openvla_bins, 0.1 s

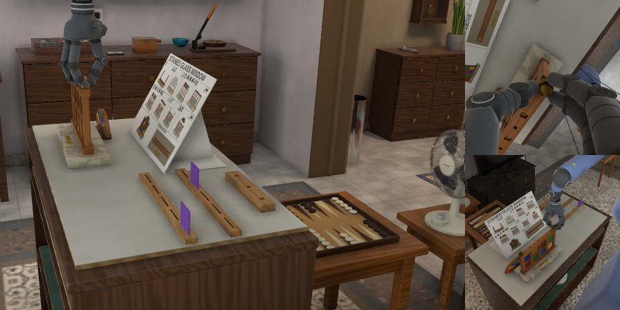R -405 -210 1573, -4 94 33, -64 23 -73, 12, tips 0 -17 176, 15 16 178, -15 20 178. Base. Camera 610, 4 -94 -34

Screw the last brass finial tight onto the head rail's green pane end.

128 128 128 126 162 140 0 128 128 128 128 128 128 128 128 128 128 128 128
